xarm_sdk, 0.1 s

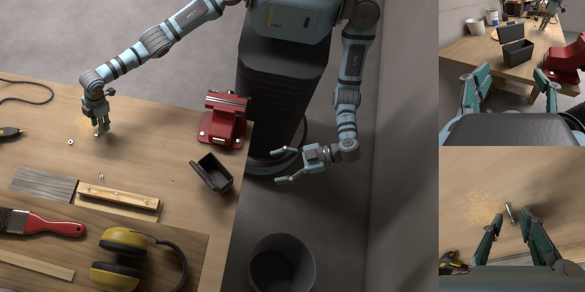R 466 -596 39, 22 -10 -97, 42 91 0, 36. L 517 50 124, 31 -89 -34, -94 -33 0, 84. Camera 971 -57 1329, -37 -7 -93, -21 98 1
right.set_servo_cartesian([466.3, -596.3, 39.3, 179.8, 14.0, 154.9])
right.set_gripper_position(252)
left.set_servo_cartesian([517.4, 50.0, 124.2, -179.4, -70.1, -71.3])
left.set_gripper_position(592)

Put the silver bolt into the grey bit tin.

right.set_servo_cartesian([464.2, -596.7, 33.9, 179.8, 14.0, 156.6])
left.set_servo_cartesian([517.6, 49.9, 124.0, -179.4, -70.1, -71.3])
